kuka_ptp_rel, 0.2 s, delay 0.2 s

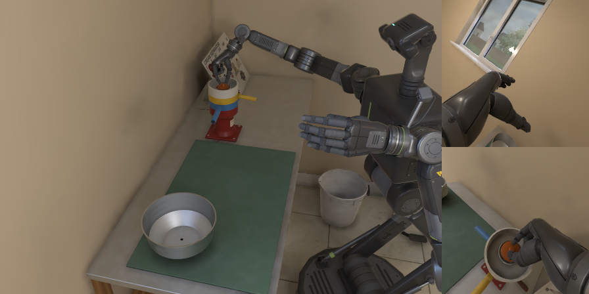R joints 70 71 -39 54 96 -80 -11, 500 -579 267, 1 38 -93, 100 -4 -1, 8, tips 15 29 124, 16 58 126, 6 45 63, -10 42 56, -22 41 51. L joints 51 64 12 126 64 -64 95, 415 308 601, 66 -75 -10, -72 -59 -36, 96, tips 15 12 123, 21 -106 124, 4 -106 125, -13 -107 122, -28 -104 102. Torso joints 299. Base. Camera 718 999 1064, -10 -80 -59, -99 15 -3

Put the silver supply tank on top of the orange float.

R: PTP_REL {A1 0.65, A2 -0.19, A3 0.00, A4 -0.19, A5 -0.39, A6 -0.48, A7 0.14}
R: GRIP(15.1)
R: SET_thumb({thumb_x -0.1, thumb_y 1.2, thumb_z 0.0})
R: SET_middle({middle_x 0.0, middle_y -0.1, middle_z 2.3})
R: SET_ring({ring_x 0.1, ring_y 0.6, ring_z 3.6})
R: SET_little({little_x 0.5, little_y -0.5, little_z 1.6})
